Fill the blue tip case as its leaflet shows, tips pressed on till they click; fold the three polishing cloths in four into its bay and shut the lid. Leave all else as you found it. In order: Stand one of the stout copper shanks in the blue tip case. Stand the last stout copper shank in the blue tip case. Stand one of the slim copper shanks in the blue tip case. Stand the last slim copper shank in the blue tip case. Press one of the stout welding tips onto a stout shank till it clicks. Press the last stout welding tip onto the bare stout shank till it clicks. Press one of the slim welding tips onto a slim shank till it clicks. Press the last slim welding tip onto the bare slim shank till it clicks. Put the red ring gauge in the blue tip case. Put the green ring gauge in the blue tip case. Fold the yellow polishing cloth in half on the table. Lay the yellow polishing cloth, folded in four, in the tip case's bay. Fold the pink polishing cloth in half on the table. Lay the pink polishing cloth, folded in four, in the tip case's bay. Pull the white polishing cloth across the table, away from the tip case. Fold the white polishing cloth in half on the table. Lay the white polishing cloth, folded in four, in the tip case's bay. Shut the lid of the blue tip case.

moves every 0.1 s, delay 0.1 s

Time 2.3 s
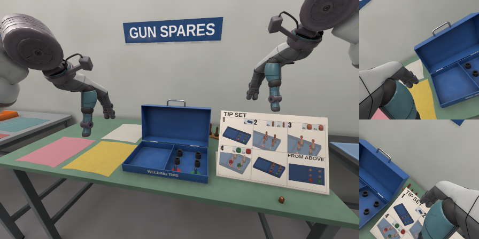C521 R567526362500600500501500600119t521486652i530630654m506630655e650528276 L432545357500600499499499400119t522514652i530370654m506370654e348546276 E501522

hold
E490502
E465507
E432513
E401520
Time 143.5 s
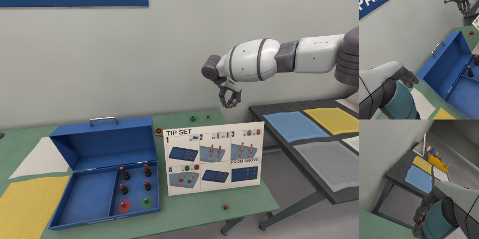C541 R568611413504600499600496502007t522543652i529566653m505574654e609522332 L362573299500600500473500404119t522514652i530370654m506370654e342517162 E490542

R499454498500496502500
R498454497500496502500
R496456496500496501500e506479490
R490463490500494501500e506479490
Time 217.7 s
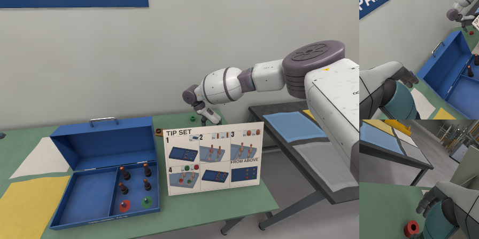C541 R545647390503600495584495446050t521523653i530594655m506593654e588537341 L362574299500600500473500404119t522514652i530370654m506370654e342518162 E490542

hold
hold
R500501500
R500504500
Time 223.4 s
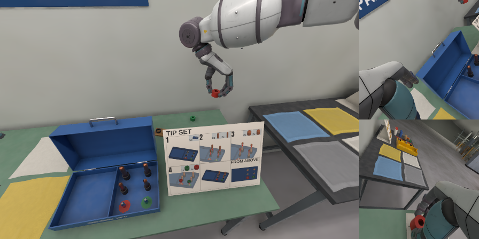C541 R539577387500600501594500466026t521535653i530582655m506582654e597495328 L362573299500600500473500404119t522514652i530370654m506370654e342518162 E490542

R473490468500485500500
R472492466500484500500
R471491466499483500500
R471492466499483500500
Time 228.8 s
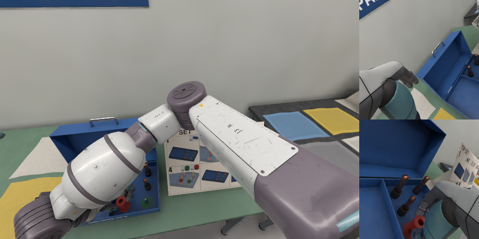C541 R442646295505600504565494576027t521534653i530582655m506581654e508561334 L362573299500600500473500404119t522514652i530370654m506370654e342518162 E490542

R500503499
R500503500
R500503500
R501503500
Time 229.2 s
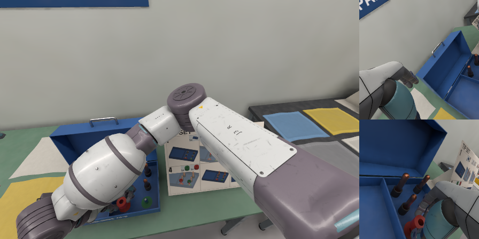C541 R442647295505600504565494576027t521534653i530582655m506581654e508562334 L362574299500600500473500404119t522514652i530370654m506370654e342518162 E490542

R501502500e501505499
R500502500
R500503500
R500503500
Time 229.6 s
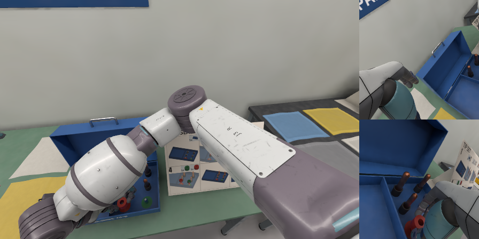C541 R442649295505600504565494576027t521534653i530582655m506581654e508564334 L362574299500600500473500404119t522514652i530370654m506370654e342518162 E490542

R500503500
R500503500e500505499
R500503500e500506499
R500503500
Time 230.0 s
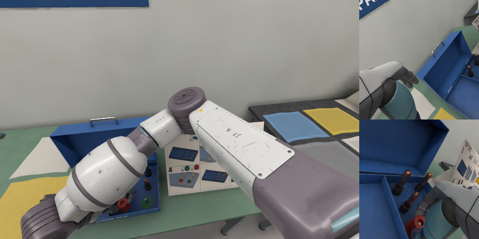C541 R443650295505600504565494576027t521534653i530582655m506581654e509565334 L362573299500600500473500404119t522514652i530370654m506370654e342518162 E490542

R500503500
R500503500
R500503500
R500503500e501505499
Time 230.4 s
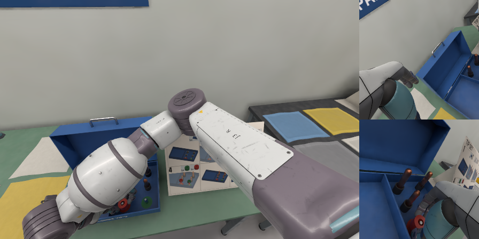C541 R442652295505600504565494576027t521534653i530582655m506581654e509566334 L362573299500600500473500404119t522514652i530370654m506370654e342518162 E490542

R500503500
R500502500
R500501500
hold
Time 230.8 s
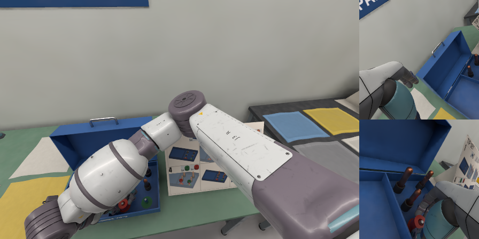C541 R442653295505600504565494576027t521534653i530582655m506581654e509567333 L362573299500600500473500404119t522514652i530370654m506370654e342518162 E490542

hold
Rt501511498i499492498m500497499
Rt500504499i500497499m500499499
R500500500t500499500i500501500m500501500
hold
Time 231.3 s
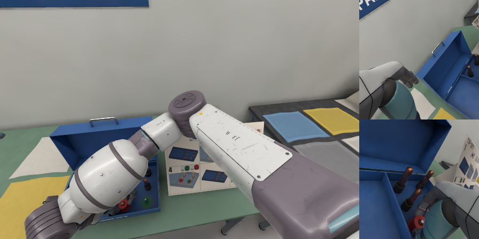C541 R442653295505600504565494576028t521534653i530582655m506582654e509568333 L362573299500600500473500404119t522514652i530370654m506370654e342518162 E490542

Ri500501500m500501500
Rt500499500i500501500m500501500
Rt500497500i500503500m500503500
Rt500496500i500503500m500503500
hold
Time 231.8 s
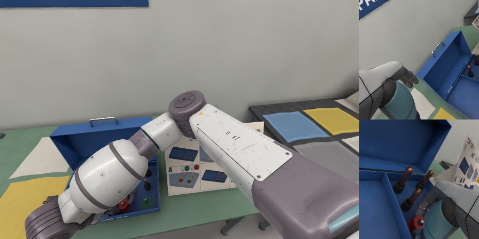C541 R442653295505600504565494576033t521532653i530585655m506585654e509568333 L362573299500600500473500404119t522514652i530370654m506370654e342518162 E490542

Rt501496500m500499500
Rm500499500
hold
Rt501496500
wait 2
R499499499
R499497499t502495501
R499495500
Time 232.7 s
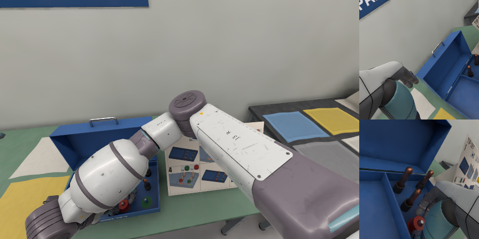C541 R443653295504600504565494576035t521530653i530587655m506585654e509567333 L362573299500600500473500404119t522514652i530370654m506370654e342518162 E490542

R499494500
R500494500
R500494500t500501500e498493500
R500494500t499502500e497491501
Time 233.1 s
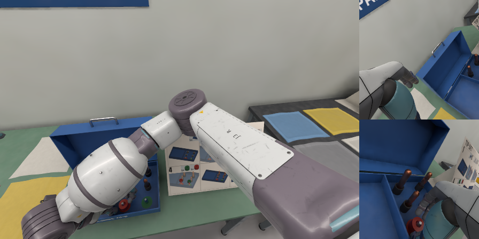C541 R442650295505600504565494576039t522526654i530587655m506585654e509566334 L362573299500600500473500404119t522514652i530370654m506370654e342518162 E490542

R500494500t499503500
R500495499i500499499m500501500
R500493500t500502499
R500494500t500501500
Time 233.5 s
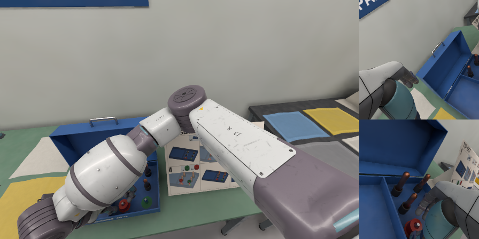C541 R443648295505600504565494576036t522529654i530586655m506585654e508563334 L362573299500600500473500404119t522514652i530370654m506370654e342518162 E490542

R500494500e498492500
R500495500
R500494500
R500495500
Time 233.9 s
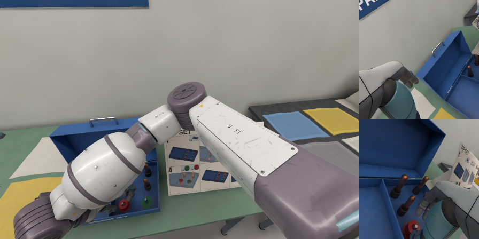C541 R442645295505600504565494576036t522530654i530586654m506586654e508561334 L362573299500600500473500404119t522514652i530370654m506370654e342518162 E490542

R500494501
R500494500e498492500
R500494500
R500495500
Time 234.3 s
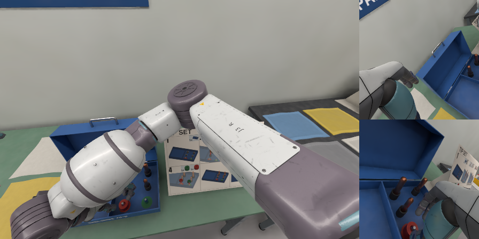C541 R443643295505600504565494576036t522530654i530586654m506586654e508559335 L362574299500600500473500404119t522514652i530370654m506370654e342518162 E490542

hold
hold
hold
R500495500t500497499i500504500m500504500
R501489500500499500500t500493499i500507500m500507500
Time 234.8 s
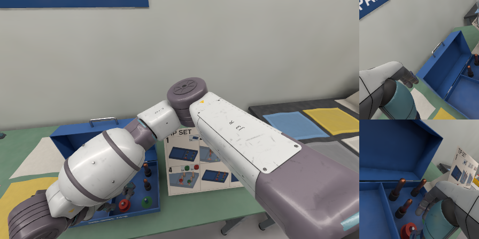C541 R443642295505600504565494576036t522530654i530586654m506586654e508557335 L362574299500600500473500404119t522514652i530370654m506370654e342518162 E490542

R502478501499499501500t500493500i500507500m500507500e503480504
R503468501499499502500e506472506
R503458502499499502500e509466506
R505454501498499501500e511464506
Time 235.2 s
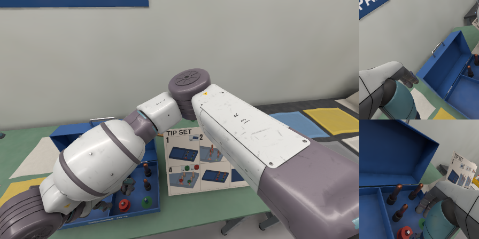C541 R443633295503600503564496576050t522523653i530593654m506593654e510550336 L362573299500600500473500404119t522514652i530370654m506370654e342518162 E490542

R506453503498498501500e514462506
R509455505498498501500e518465506
R514456510e525465507
R520460514499500500500e528454504
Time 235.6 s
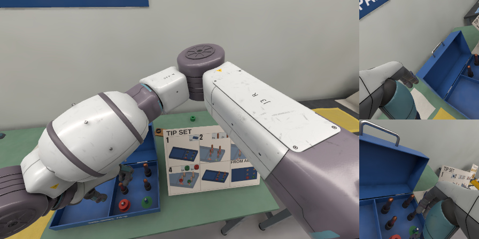C541 R446613297501600501562499578051t522522653i530593654m506594654e516535339 L362573299500600500473500404119t522514652i530370654m506370654e342518162 E490542

R523463518e529434498
R525463519e532419491
R525463519e533416483 Le500500500
R526463520e533418475
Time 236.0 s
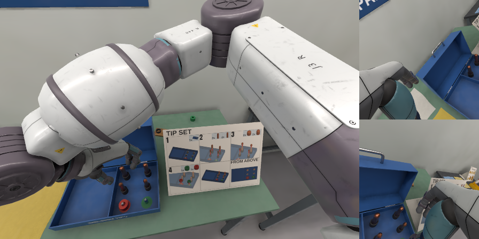C541 R455597303500600500562500578051t522522653i530593654m506594654e528509338 L362574299500600500473500404119t522514652i530370654m506370654e342518162 E490542

R526464520e537435477
R525463521e542459485
R525469525500501500500e543480493
R525477530500502500500e543491497
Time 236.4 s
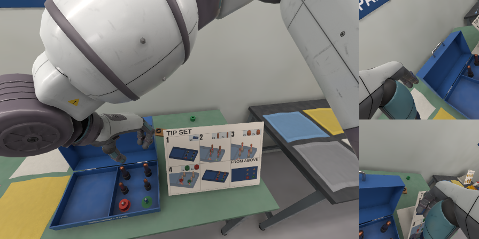C541 R466582312500600500562500578051t522522653i530593654m506594654e544482330 L362573299500600501473501404119t522514652i530370654m506370654e342518162 E490542

R525486536500502500500e540497498
R524491539500503499500
R523493541500504499500
R523495542501504500500
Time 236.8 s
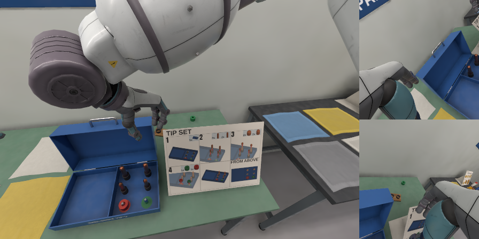C541 R476574326500600500565500576051t522522653i530593654m506594654e562480329 L362573299500600501473501404119t522514652i530370654m506370654e342518162 E490542

R524495542501504500500
R524494543501504500500e530503497
R524495542501503500500e526503496
R523494542501503500500
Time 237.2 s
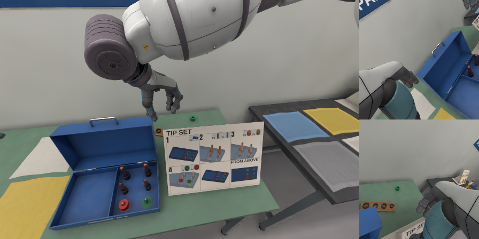C541 R486572344500600500569500572051t522522653i530593654m506594654e575483329 L362573299500600501473501404119t522514652i530370654m506370654e342518162 E490542

R523495542501504500500
R523494542501504500500
R523496542501504500500
R522498542501504500500e512505499
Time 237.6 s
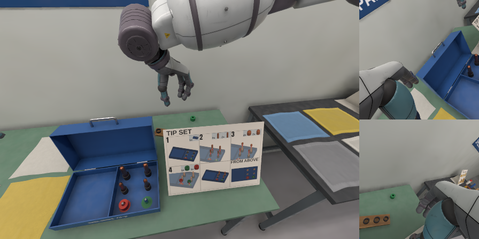C541 R497569365500600500573500568051t522522653i530593654m506594654e587487328 L362573299500600501473500404119t522514652i530370654m506370654e342518162 E490542

R520504542501504499500e507506501
R517510542501504499500e503510504
R515516542501505500500e501515507
R514517544501505500500e498515508
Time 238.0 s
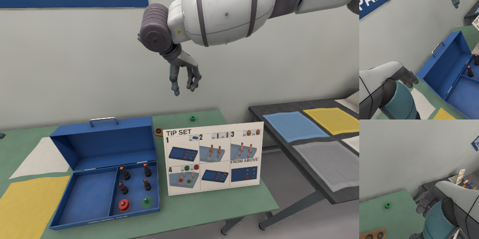C541 R505572383501600499577500563051t522522653i530593654m506594654e589491330 L362573299500600500473500404119t522514652i530370654m506370654e342518162 E490542

R514518543501505500500e496514508
R514519543501505500500e493515509
R514518543501506500500
R513518542501505500500
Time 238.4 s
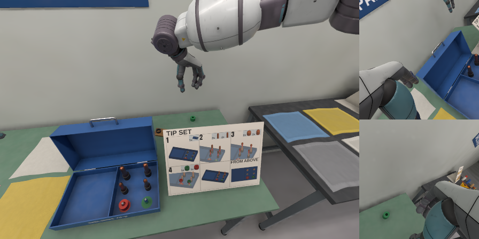C541 R511578399500600499582500558051t522522653i530593654m506594654e587496332 L362574299500600500473500404119t522514652i530370654m506370654e342518162 E490542

R513519542502505500500e492523511
R513520541502505500500e491524511
R511526536501504500500
R508533529501503499500
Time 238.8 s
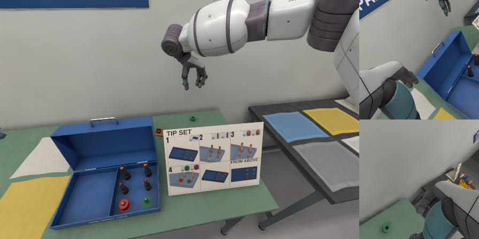C541 R517586417500600499586500551051t522522653i530593654m506594654e584505337 L362574299500600500473500404119t522514652i530370654m506370654e342518162 E490542

R505540522502501498500
R503544517502500497500
R502547514502500497500
R501547513
